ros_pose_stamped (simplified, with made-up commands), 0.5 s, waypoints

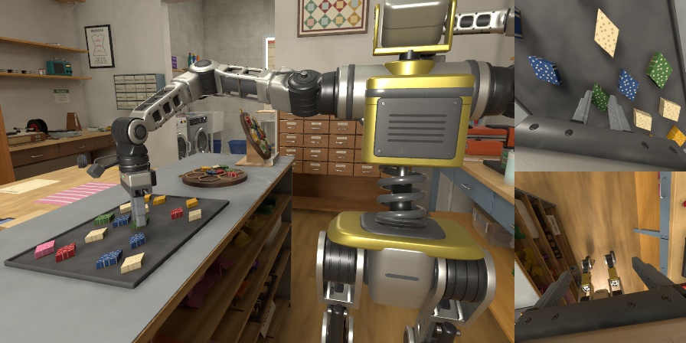R 394 -89 295, 0 0 -100, 0 -100 0, 110. L -146 586 26, 0 0 -100, 65 76 0, 29. Base. Camera -755 106 313, 93 28 -24, 29 -96 -1
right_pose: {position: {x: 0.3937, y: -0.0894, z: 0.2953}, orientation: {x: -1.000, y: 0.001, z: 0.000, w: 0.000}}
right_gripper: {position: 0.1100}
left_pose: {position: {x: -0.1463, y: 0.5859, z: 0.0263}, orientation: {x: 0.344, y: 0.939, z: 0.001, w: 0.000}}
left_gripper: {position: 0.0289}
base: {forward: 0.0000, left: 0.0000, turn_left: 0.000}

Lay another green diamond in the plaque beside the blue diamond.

right_pose: {position: {x: 0.3941, y: -0.0887, z: 0.2962}, orientation: {x: -1.000, y: 0.001, z: -0.001, w: 0.000}}
left_pose: {position: {x: -0.1257, y: 0.5868, z: 0.0613}, orientation: {x: 0.343, y: 0.939, z: 0.002, w: 0.000}}
left_gripper: {position: 0.0200}
base: {forward: -0.0005, left: -0.0001, turn_left: 0.000}
